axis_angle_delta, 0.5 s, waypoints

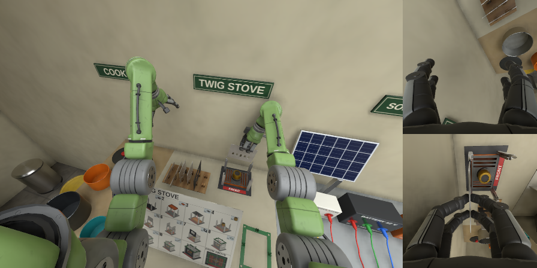R 676 -115 229, 2 24 -97, -100 6 -1, 0, tips 18 -5 146, 18 6 146, -18 6 146, -18 -5 146. L 641 296 429, 45 8 -89, -71 64 -30, 126, tips 18 74 147, 18 -74 147, -18 -74 147, -18 74 147. Base. Camera 118 16 812, 73 13 -68, 18 -98 0

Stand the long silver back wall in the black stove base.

right position: 0.0 0.0 -1.0; rotation: -0.99 -0.08 0.15 0.5; thumb: 0.0 2.5 -1.7; index: 0.0 -3.5 -2.6; middle: 0.0 -3.5 -2.6; ring: 0.0 3.5 -2.6
left position: 0.0 0.0 0.0
base: 0.0 0.0 0.0
